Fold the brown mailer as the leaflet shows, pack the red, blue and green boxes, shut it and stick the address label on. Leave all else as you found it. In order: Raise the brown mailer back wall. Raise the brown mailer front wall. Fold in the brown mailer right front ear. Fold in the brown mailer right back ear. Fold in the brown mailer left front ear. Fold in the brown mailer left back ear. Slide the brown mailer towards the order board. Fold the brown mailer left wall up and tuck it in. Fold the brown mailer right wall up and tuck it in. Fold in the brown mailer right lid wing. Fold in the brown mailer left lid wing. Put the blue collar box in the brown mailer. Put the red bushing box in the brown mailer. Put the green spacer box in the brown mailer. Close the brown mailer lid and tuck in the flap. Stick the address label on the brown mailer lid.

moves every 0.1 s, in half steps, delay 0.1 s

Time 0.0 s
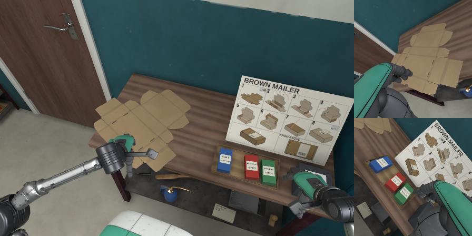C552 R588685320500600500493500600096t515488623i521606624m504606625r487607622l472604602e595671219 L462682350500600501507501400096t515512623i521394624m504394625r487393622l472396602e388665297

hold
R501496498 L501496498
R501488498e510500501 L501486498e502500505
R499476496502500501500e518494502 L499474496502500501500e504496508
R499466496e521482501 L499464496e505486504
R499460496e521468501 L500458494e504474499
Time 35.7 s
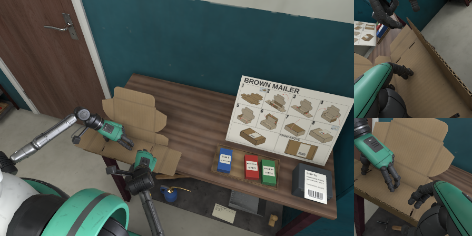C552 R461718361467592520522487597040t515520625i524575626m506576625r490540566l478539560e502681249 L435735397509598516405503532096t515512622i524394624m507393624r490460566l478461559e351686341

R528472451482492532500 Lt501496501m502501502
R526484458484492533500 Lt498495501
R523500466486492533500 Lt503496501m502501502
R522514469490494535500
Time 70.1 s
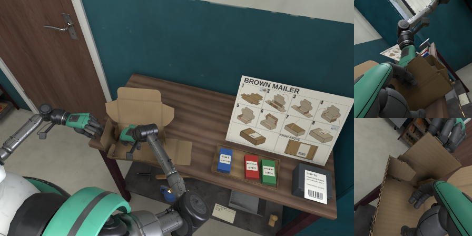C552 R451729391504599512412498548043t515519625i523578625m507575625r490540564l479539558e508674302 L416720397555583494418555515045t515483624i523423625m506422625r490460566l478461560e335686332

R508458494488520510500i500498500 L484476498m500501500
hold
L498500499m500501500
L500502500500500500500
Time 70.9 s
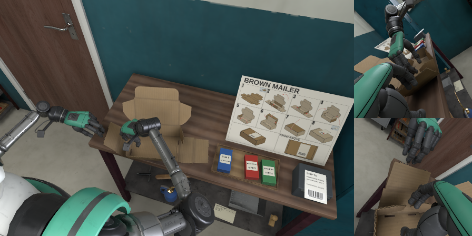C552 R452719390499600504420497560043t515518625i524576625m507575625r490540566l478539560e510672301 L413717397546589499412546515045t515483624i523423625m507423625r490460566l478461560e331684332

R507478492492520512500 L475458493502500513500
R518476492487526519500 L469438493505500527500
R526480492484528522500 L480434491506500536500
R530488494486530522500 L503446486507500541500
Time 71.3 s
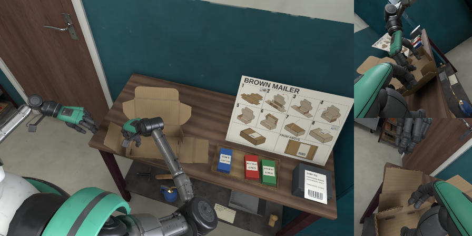C552 R454715388489599498430494572043t515518625i524576625m507575625r490540566l478539560e512672298 L408708396535594502407534516045t515483624i523423625m507423625r490460566l478461560e325681333

R532494494486530522500 L521458482507500541500
R532496493485530524500 L533464480507500541500
R532494493485530524500 L550478484504494529500
R533496491487528525500 L570498489505484517500
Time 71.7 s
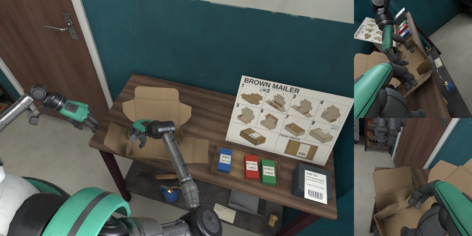C552 R460713387472596492448492585043t515518625i524576625m507575625r490540566l478539560e515672293 L411700393507600506402506517045t515483624i523423625m507423625r490460566l478461560e324675342

R533498491489528526500 L584512492504476506500
R535502491489528526500 L589516494505474504500
R535504491490526528500 L582534496508476501500
R537508492491526531500 L568560499511480500500
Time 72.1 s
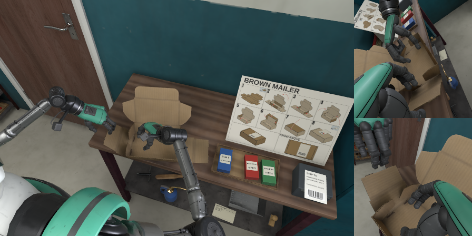C552 R466713385453588492468492594043t515518625i524576625m507575625r490540566l478539560e517673286 L428702392500600510400500501045t515483624i523423625m507423625r490460566l478461560e335678346

R535510491493526531500 L552578502511484500500
R536510489496524530500 L541580504509488499500
R536510489496524530500 L526580505507492498500
R533512491495524532500 L513578507
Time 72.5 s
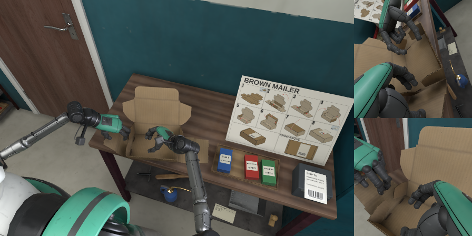C552 R473714383434575498487491599043t515518625i524576625m507575625r490540566l478539560e517674278 L438716392499599516400500490045t515483624i523423625m507423625r490460566l478461560e343683343

R527516490494524534500 L505572510
R520520490496522535500 L501566509
R516522491498520535500 L500554506
R510526491500518536500 L499540502t499501500
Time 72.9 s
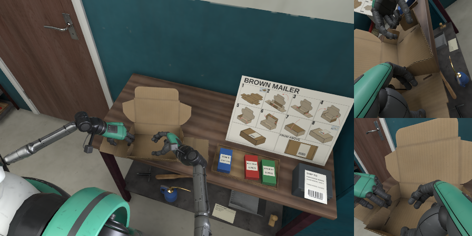C552 R477716382419558508505493600043t515518625i524576625m507575625r490540566l478539560e514677271 L439731394499599517401501490045t515483624i523423625m507423625r490460566l478461560e345685341

R505528491502516537500 L500528500
R503530491502516537500 L498526499
R501536490502516537500 L496528499i501497501
R497554484496516541500
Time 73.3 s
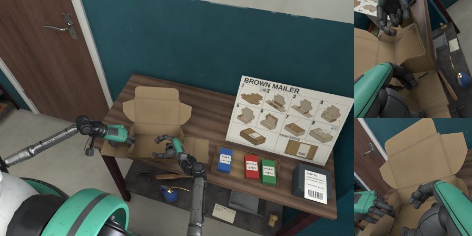C552 R479719381409537519518492598043t515518625i524576625m507575625r490540566l479539560e506683269 L440734394501598518401503490045t513484624i523425624m507423625r490460566l478461560e346686340

R496540492499514533500 Lt503500500
R492544487494508523500 Li502496501
Lt504500500
R492544487 Li502496502
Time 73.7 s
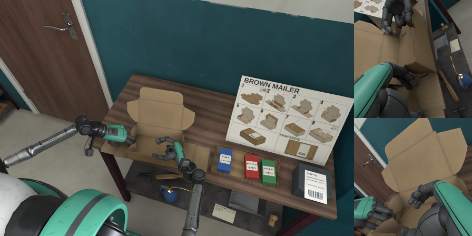C552 R479719381408529526524490597043t515518625i524576625m506575625r490540566l479539560e501686268 L440734394502598518401504490045t513483624i523424624m507423625r490460566l478461560e345686340

Rt499496500i498498500m498503500 Lt505500501
Rt496481500i498494501m498512501 Lt505500501i502495502
Rt495481501i499486497m498514502
Rt494478498i500486497m499514501 Lt505500500i502494501
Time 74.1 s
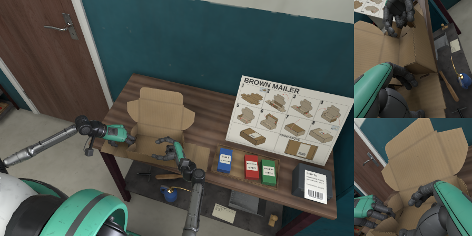C552 R479720381408530525523490597054t515508625i522572626m505583626r490540566l479539560e501686268 L440733395503598518401504490044t514483624i523425625m507423625r490460566l478461560e345686340

Rt496477494i500487496m500515500
Rt497478492i499487495m500515499 Li502494501
Rt498482492i499488494m500515498 Lt505501500i502493501
Rt499487493i499488494m500515497
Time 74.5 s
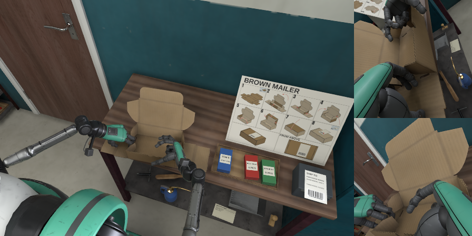C552 R479720381408531525523490597083t509480619i521552619m504603627r490540566l479539560e501686268 L440733395503598518401505490045t514483624i524424625m507423625r490460566l478461560e345686340

Ri499489493m500515496
Ri498489492m500514495
Ri499490492m500514494 Lt505501501i502492501
Ri499493493m500514494
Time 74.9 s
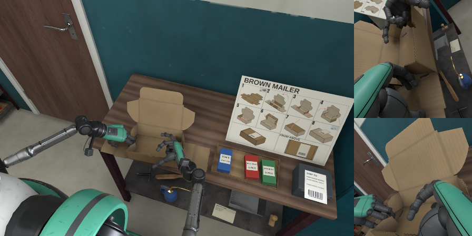C552 R479720381408531525523490597094t509470614i520538610m504622621r490540566l479539560e501686268 L440733395503598518401505490045t515483624i524424625m507423625r490460566l478461560e345686340

Ri499495495m500513493
Rt499500500i500500497m500506497 Li502492501
Ri500499496m500509494
Ri500498496m500508495 Lt505502500i502491501
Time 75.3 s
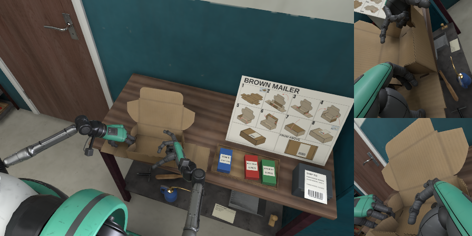C552 R479720381408530525523490597096t508470614i519533603m504636615r490540566l479539560e501686268 L440733395502598518401504490044t515483625i524424625m507423625r490460566l478461560e345686340

Ri500498495m500508495
Ri500498495m500505496
Ri500499496m500505497
Ri500499496m500504497
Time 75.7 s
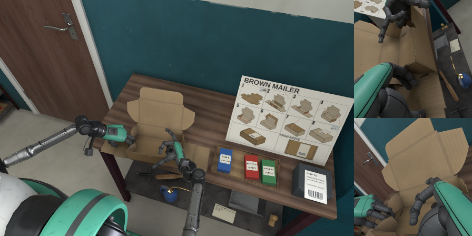C552 R479720381408530525523490597096t508470614i519530597m504645608r490540566l479539560e501686268 L440733395502598518401504490044t515483625i524424625m507423625r490460566l478461560e345686340

Ri500500496m500504497 Lt505503500
Ri500500496m500504496 Li501490501
Ri500500496
Ri500500496m500503497
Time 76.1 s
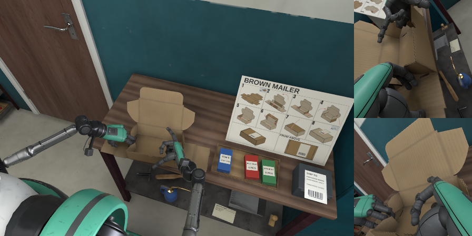C552 R479720381408530525523490597096t508470613i519530592m504651604r490540566l479539560e501686268 L440733395502598518401504490045t515483624i524424625m507423625r490460566l478461560e345686340

Ri500500496
Ri500500496
Ri500501496 Li502489500
R507542486i500501496
R529542485491508526500i500501496
R547544483491510526500i500501496
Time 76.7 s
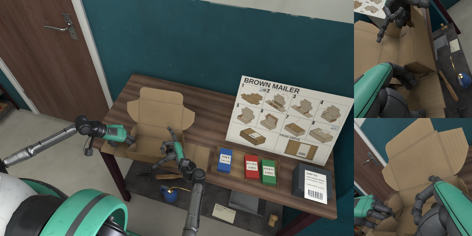C552 R480720381408530525523490597096t508470614i519530584m504653601r490540566l479539560e501686268 L439734395502598518401504490045t515483624i524423625m507423625r490460566l478461560e345686340

R562544482i500501496 Lt504505500i502490501
R566542481489512524500i500501496 L503526499t504506501i502492501
R561538484i500501496 Lt504506501
R562534486492508523500i500501497 Lt504507501
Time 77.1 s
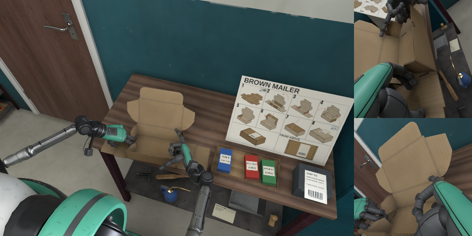C552 R488721380408529527526491596096t508470614i519532579m504653601r490541567l481539566e502686269 L439734395502598518401504490044t516482624i524421625m507423625r490460566l478461560e345686340

R554506502500506517500t501500500i500502497m500500501e509494522 Li501492502
R536502511t503500501i500502497e510492525 Lt504505501
R520502522499500504500t504501501i501502497m499502498
R503504529499494502500t501500500i501502497m498502497 Lt503505500i501490501
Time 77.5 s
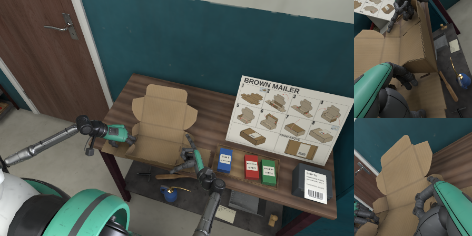C552 R499725378407521530530496595096t509470614i519534574m505653603r490540566l479539560e504685272 L440733394502598518401504490045t516484625i524424626m507423625r490460566l478461560e345686340

R497504526498490499500t499498498i501502496m498504494
R496504516498492499500t500501500i500502497m498504494 Lt502506500
Rt502502502i500502498 Li500490500
R501504504t504502502i500501499m499499500
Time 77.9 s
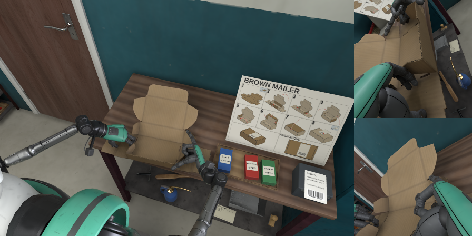C552 R499725382406521525525496597096t510468612i520537570m504656599r490540566l479539560e504684279 L440733394502598518401504490046t517484624i524423626m507423625r490460566l478461560e345686340

R501504504t505502501m499497504 Lt501505500
Rt505502501m500494507
R501502503t504502501m500496506 L501502504500500500500t501505501i501490501
Rt501500501m500496506
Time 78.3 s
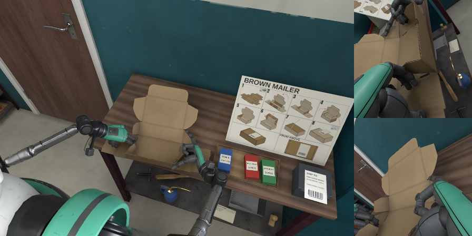C552 R499725382405521525525496597096t514468613i520538569m504653602r490540566l479539560e504684280 L440733394502598518401504490046t516484624i523423625m507423625r490460566l478461560e345686340

R501500504500500500500
R500500500t499501501m500504495 Lt499502500i500505499
Rm500504495 Lt498501500i499508499
Rm499504494 L498506499t498498500i499497500m500502500
